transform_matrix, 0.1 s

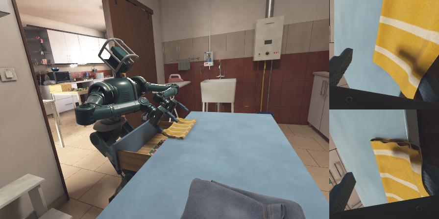R 519 -218 848, 79 1 -61, -61 0 -79, 95. L 515 -2 846, 82 0 -58, -58 1 -82, 94. Base. Camera 848 -990 1172, -41 88 -25, 91 40 -8
right matrix: 0.006 -0.614 0.789 0.519 -1.000 -0.002 0.007 -0.218 -0.003 -0.789 -0.614 0.848; gripper: 0.095
left matrix: -0.005 -0.578 0.816 0.515 -1.000 0.013 0.003 -0.002 -0.012 -0.816 -0.578 0.846; gripper: 0.094
base: 0.000 0.000 0.000

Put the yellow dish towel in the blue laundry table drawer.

right matrix: 0.006 -0.613 0.790 0.517 -1.000 -0.001 0.006 -0.218 -0.003 -0.790 -0.613 0.845; gripper: 0.055
left matrix: -0.005 -0.585 0.811 0.513 -1.000 0.012 0.003 -0.002 -0.011 -0.811 -0.585 0.843; gripper: 0.054
